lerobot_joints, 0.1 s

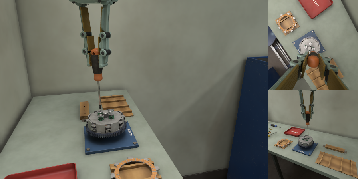R joints 1 34 96 0 50 -91, 819 -14 275, 0 0 -100, 100 0 0, 31. Torso joints 153. Base. Camera 429 524 395, 42 -85 -32, -90 -44 0
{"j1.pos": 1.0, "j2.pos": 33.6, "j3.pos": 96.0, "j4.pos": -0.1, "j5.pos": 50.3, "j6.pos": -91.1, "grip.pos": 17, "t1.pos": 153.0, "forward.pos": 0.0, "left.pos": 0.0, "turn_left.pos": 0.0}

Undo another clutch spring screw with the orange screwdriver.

{"j1.pos": 1.0, "j2.pos": 33.7, "j3.pos": 95.6, "j4.pos": 0.2, "j5.pos": 50.7, "j6.pos": -70.8, "grip.pos": 12, "t1.pos": 153.0, "forward.pos": 0.0, "left.pos": 0.0, "turn_left.pos": 0.0}
